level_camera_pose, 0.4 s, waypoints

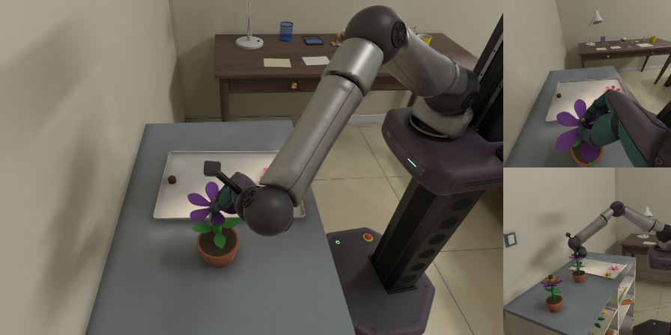R -64 531 465, -59 78 19, 31 0 95, 7, tips 15 31 124, 16 62 126, 7 44 68, -10 41 61, -21 40 55. Base. Camera 1533, 2 68 74, 100 -2 0
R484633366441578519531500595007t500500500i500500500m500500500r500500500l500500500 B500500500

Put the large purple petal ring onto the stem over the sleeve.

R484638366441579518531501595000t501506499i501495499r500501500
